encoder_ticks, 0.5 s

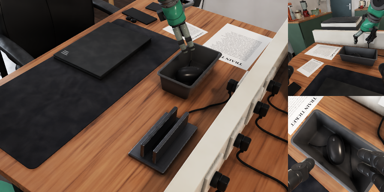R joints 16 16 -13 15 12 15 116, 841 -249 164, 44 -11 -89, -41 -91 -9, 65, tips 0 -41 145, 12 41 147, -12 40 147. L joints 11 5 7 36 -59 -19 90, 654 89 296, 77 -60 -22, -63 -76 -16, 126, tips 0 75 145, 12 -74 147, -12 -74 147. Camera 263 -937 683, 41 64 -65, 86 -50 5
2235,2226,1898,2220,2180,2215,3370,65,0,-41,145,12,41,147,-12,40,147,2174,2110,2126,2457,1380,1836,3071,126,0,75,145,12,-74,147,-12,-74,147

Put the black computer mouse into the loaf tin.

2124,2151,1962,2330,2241,2136,3240,65,0,-42,145,12,41,147,-12,41,147,2174,2110,2126,2457,1382,1836,3070,126,0,75,145,12,-74,147,-12,-74,147
